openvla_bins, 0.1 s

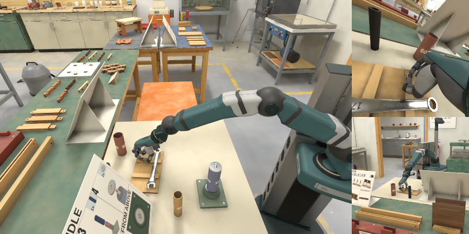R -151 194 887, -12 92 38, -88 -28 39, 5, tips 18 32 106, 18 60 108, 7 44 68. Base. Camera 695, -1 -81 -59

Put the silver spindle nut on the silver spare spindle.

129 127 127 128 128 128 0 128 128 128 128 128 128 128 128 127 128 128 128
